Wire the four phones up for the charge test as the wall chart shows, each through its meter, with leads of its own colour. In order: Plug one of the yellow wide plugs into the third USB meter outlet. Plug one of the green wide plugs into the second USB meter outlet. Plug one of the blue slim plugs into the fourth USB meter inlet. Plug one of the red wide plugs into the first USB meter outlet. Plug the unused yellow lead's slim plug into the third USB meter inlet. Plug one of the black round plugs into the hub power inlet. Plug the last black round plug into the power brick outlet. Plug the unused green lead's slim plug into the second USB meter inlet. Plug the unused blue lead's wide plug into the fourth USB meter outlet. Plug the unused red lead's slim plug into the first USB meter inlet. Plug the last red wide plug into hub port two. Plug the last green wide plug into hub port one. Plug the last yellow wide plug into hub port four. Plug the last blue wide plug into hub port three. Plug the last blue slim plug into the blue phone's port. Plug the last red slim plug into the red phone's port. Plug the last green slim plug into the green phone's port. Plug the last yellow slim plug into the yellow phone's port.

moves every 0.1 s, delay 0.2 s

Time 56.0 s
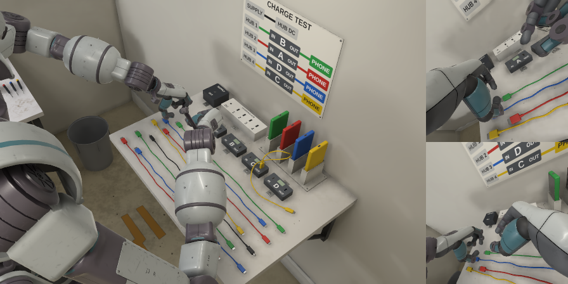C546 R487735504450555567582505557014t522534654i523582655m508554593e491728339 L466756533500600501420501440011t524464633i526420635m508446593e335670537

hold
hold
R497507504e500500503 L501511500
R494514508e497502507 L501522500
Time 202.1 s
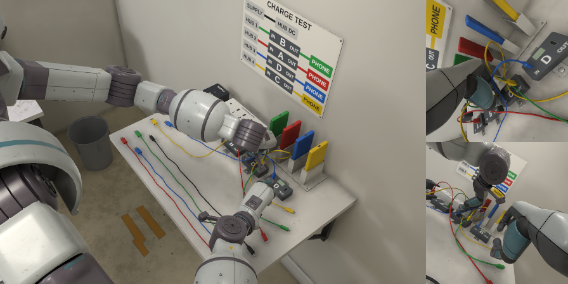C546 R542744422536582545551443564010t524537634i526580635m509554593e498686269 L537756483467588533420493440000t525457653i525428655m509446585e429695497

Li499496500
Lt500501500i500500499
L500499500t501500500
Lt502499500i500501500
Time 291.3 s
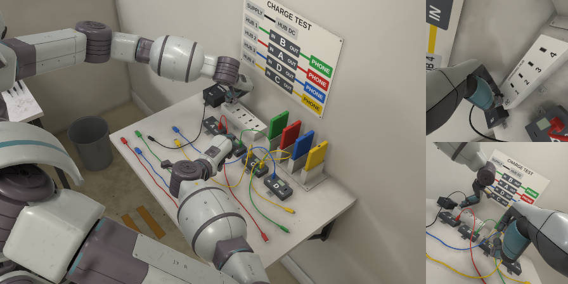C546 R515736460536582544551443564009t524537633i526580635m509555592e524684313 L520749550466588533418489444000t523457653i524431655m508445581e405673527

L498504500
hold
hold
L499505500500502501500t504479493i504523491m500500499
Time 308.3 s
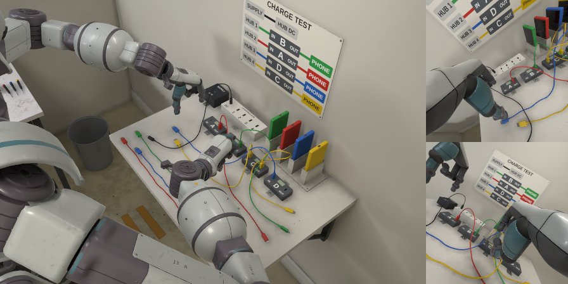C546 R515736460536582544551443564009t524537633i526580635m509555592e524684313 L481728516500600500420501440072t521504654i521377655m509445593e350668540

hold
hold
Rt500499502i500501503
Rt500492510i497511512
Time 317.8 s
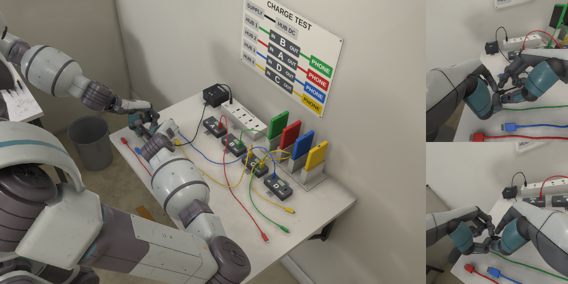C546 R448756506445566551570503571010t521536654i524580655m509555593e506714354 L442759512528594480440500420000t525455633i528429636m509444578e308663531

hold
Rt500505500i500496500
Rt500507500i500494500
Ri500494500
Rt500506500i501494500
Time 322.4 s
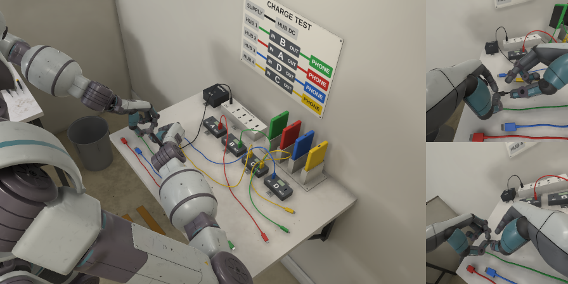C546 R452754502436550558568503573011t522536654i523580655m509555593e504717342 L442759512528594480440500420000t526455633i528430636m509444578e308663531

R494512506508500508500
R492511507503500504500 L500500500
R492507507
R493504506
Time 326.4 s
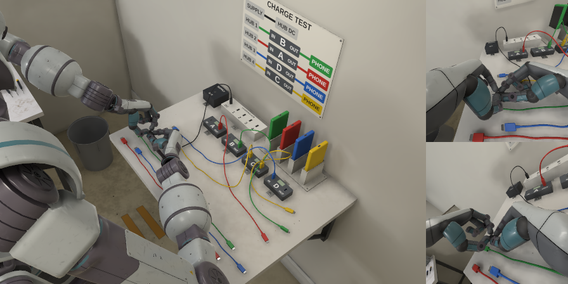C546 R448760505428535560564500576000t526545653i524571655m509554583e496724343 L442759512528594480440500420000t525457633i528429636m509444578e308663531

Lt500506500i499492500m500501506
Lt499505500i499494500m500500507
Lm500500507
Lt499501500m500500507
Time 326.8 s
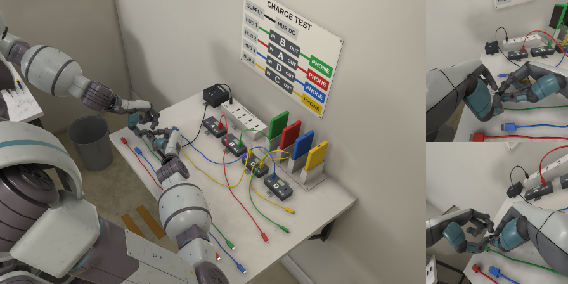C546 R448760505428535560564500576000t526545653i524571655m509554583e496724343 L442759512528594480440500420008t525462633i527422636m509445582e308663531

Lm500501506
Lm500501505
Lt500499500
L500499500
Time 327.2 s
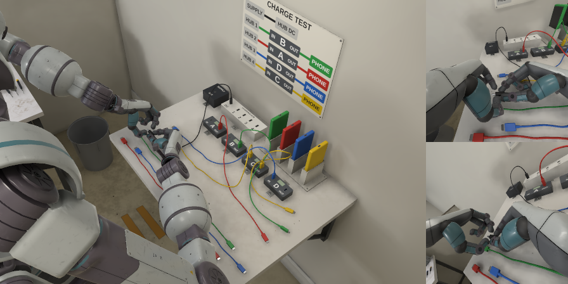C546 R448760505428535560564500576000t526545653i524571655m509554583e496724343 L442759512528594480440500420010t524463633i527420636m509445591e308663531

hold
L497494503499500498500
L490485508496500495500
L482478514494500492500
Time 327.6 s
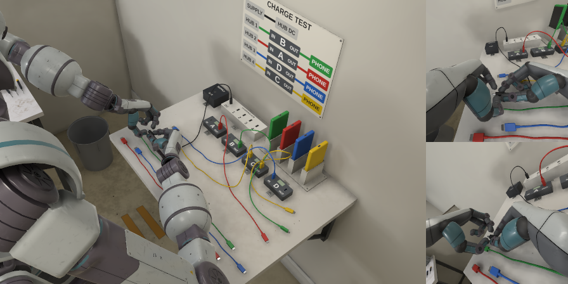C546 R448760505428535560564500576000t526545653i524571655m509554583e496724343 L442758512528594480440500420009t524463633i527420636m509446593e308663531

L475478519492500490500
L477485517493500491500
L487493510
hold
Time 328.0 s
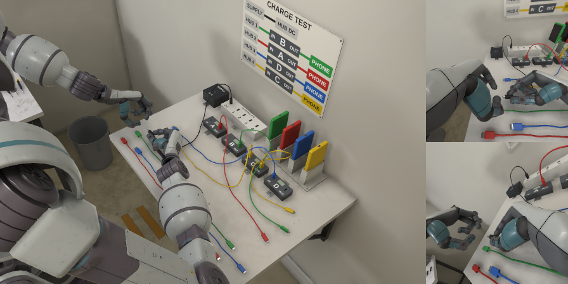C546 R448760505428535560564500577000t526545653i524571655m509554583e496724343 L435750518538588472440501420009t524463633i527420636m509446593e299652529

hold
hold
hold
hold
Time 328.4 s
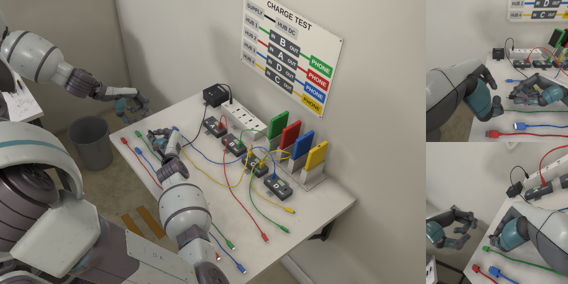C546 R448760505428535560564500576000t526545653i524571655m509554583e495724343 L433749519540587470440501420009t524463633i527420636m509446593e296647528

hold
R502482506496498494500
R503465511493496487500e546456528
R506452515491495483500e553443537 L500499501
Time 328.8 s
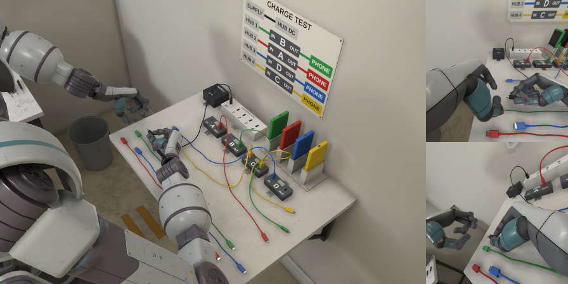C546 R448758506429538559564500577000t526545653i524571655m509554583e498723344 L433749519540587470440500420009t524463633i527420636m509446593e296647528

R504456514490494482500e547442539
R503454514489494482500e543437543
R503453515490494482500e539430547
R506458516490494482500e532427548
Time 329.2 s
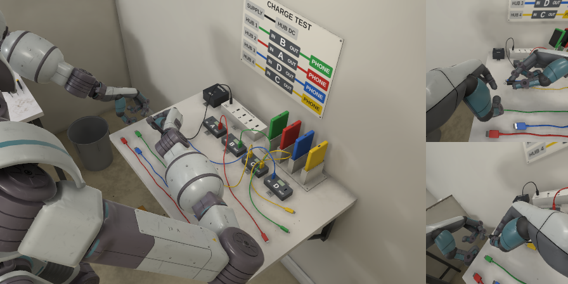C546 R450743511436558550559495581000t526545653i524571655m509554583e513706355 L433749519540587470440500420009t524463633i527420636m509446593e296647528

R509465519489493482500e524428549
R515472523489494482500e516430548
R519479527490494482500e509433548
R524488530490494482500
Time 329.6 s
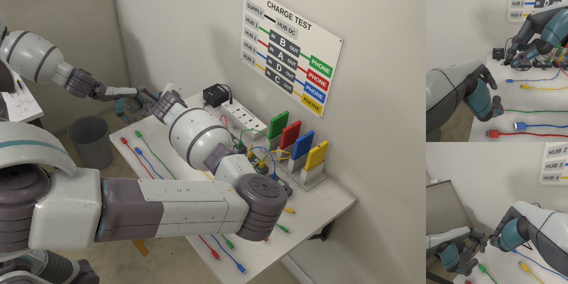C546 R454728517449578536551493586000t527545653i524571655m509554583e525679374 L433749519540587470440501420009t524463633i527420636m509446593e296647528

R527494532490494482500
R529496533490495482500
R529497533490495482500e484455544 L500498502501500500500
R529498533490495482500e480459544 L495492508505502499500
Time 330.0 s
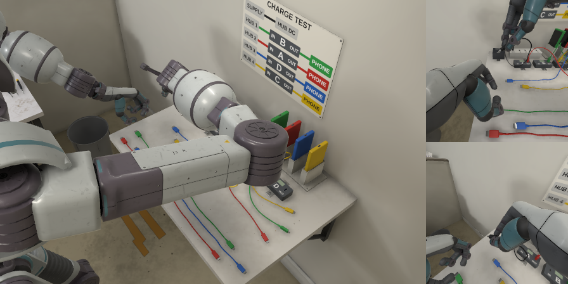C546 R466724531471594519541494591000t527545653i524571655m509554583e525651396 L433749519540587470440501420009t524463633i527420636m509446593e296647528

R529497534491495481500e477465542 L490485517510505497500
R528499533491495482500e474474541 L486481523514507497500
R528499533491495482500e471480540 L487479527516507496500
R529499533491495482500e469490538 L491480529516507496500
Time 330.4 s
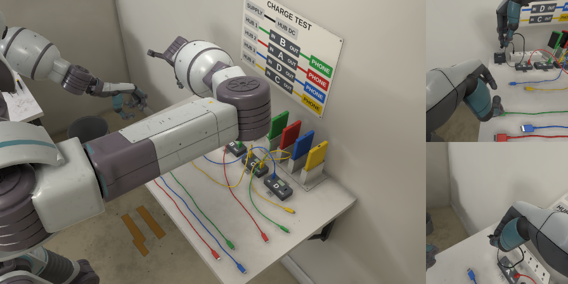C546 R478724542491599507534497594000t527545653i524571655m509554583e519639410 L431745524541588477437509423009t524463633i527420636m509446593e294644527

R529500534491495481500e468507535 L495485530516508496500
R529501534491495481500e467520532 L501490532516508497500
R529502533491495482500e464526532 L506494534516508497500
R529502533491495482500e459527532 L511497535517507496500
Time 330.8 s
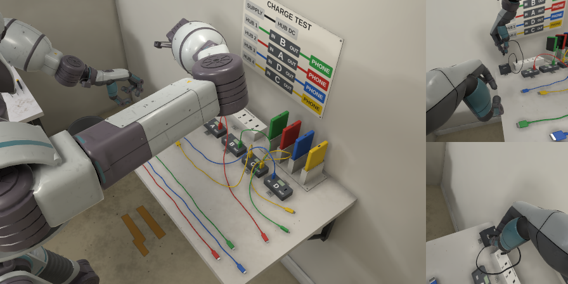C546 R493723557519598492526503597000t527545653i524571655m509554583e503638428 L427737538544590495429531437009t524463633i527420636m509446593e289635525

R527505531492495481500e454527532 L513499536517507496500
R517518521493495482500e457532525 L515501535517508496500
R507529511494496485500e463535517 L515500536516508496500
R501533503496497491500e475534508 L513501531515506496500
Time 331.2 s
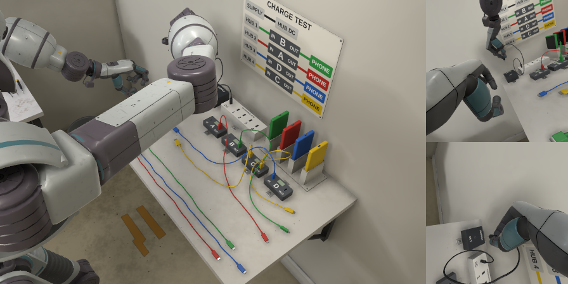C546 R504725568542589482521510597000t527545653i524571655m509554583e486649441 L433736554548587511425548455009t524463633i527420636m509446593e292640527

R501526500e486527502 L511500526512505497500
R502514499e495515498 L507500515508503498500
R500506499501500499500
R499502500501500499500
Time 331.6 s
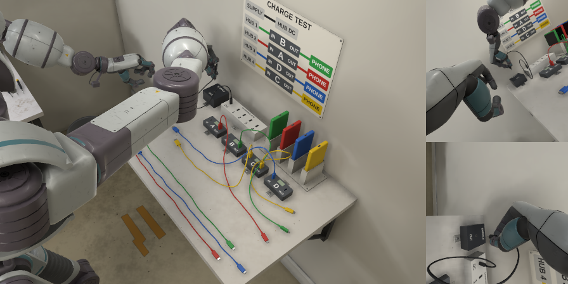C546 R505735569549585479519513597000t527545653i524571655m509554583e478659443 L437736565553582522424557469009t524463633i527420636m509446593e295645528

hold
R499501500 L500500500
hold
hold
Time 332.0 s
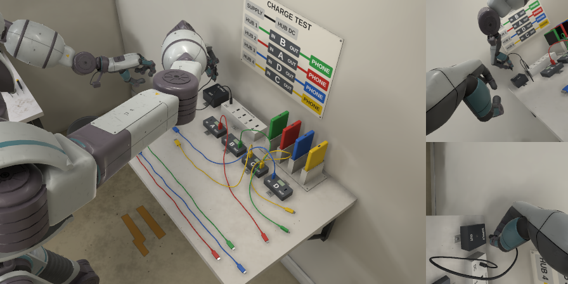C546 R505735569550584480519512597000t527545653i524571655m509554583e478660443 L437736565553582522424558470009t524463633i527420636m509446593e295645528

hold
hold
hold
hold
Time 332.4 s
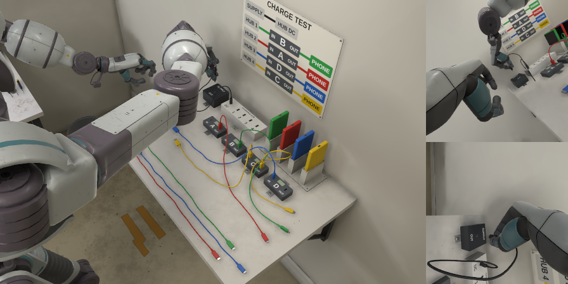C546 R505735568550584480519512597000t527545653i524571655m509554583e478660443 L437736565553582522424558470009t524463633i527420636m509446593e295645528

hold
hold
hold
R500509500499500500500
R500519499498500500500
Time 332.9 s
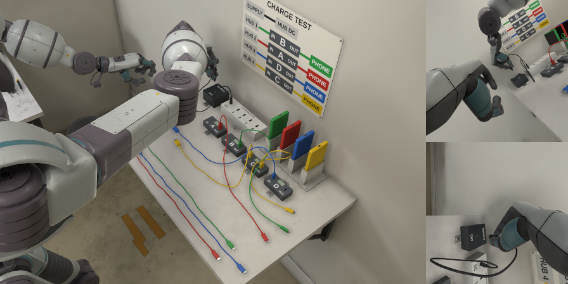C546 R505735568550584480519512597000t527545653i524571655m509554583e478660443 L437736565553582522424558470009t524463633i527420636m509446593e295645528

R499524499498501500500
R500520500
R500515501499500499500
R501511500
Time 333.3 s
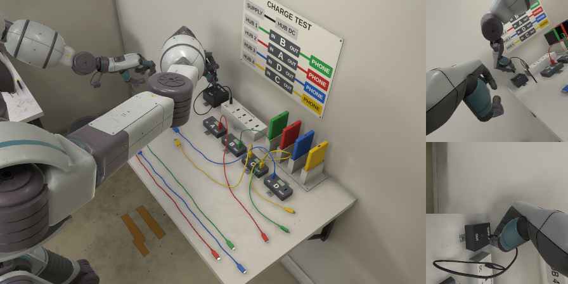C546 R505743568550584477520514597000t527545653i524571655m509554583e473664445 L437736565553582522424558470009t524463633i527420636m509446593e295645528

R500508499
R499506499
R500504500
R500503501
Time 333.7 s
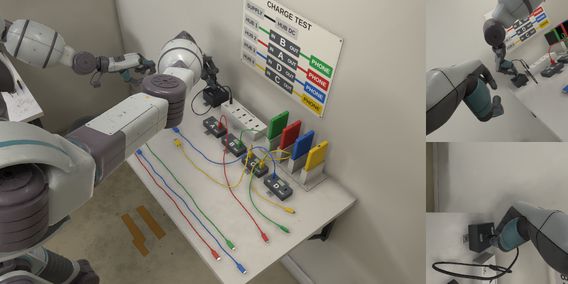C546 R505747568550583477520515597000t527545653i524571655m509554583e470666445 L437736565553582522424558470009t524463633i527420636m509446593e295645528

R501502501
R501502501
R501501499
R500501498
